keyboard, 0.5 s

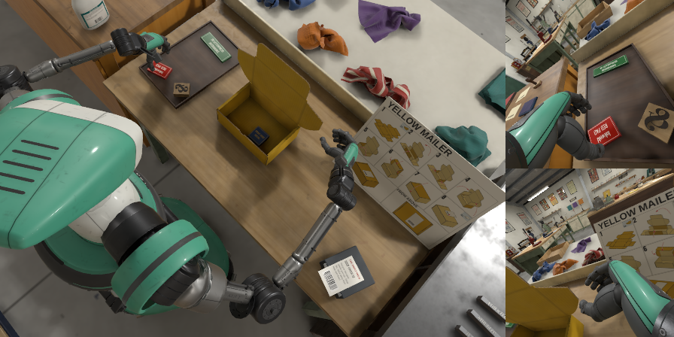R 285 1000 462, -43 47 77, 87 0 49, 29, tips 15 25 124, 22 69 125, 4 69 125, -12 68 121, -28 70 109. L -269 1109 797, 0 100 1, -47 0 -88, 71, tips 15 -4 124, 21 -90 125, 4 -90 125, -13 -90 122, -27 -89 109. Base. Camera 1183, 5 94 34, 100 -5 0

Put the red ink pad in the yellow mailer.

L> a1 f48 x1 thumb 0 -2 0 index 0 1 0 middle 0 2 0 ring 0 1 0 little 0 2 0
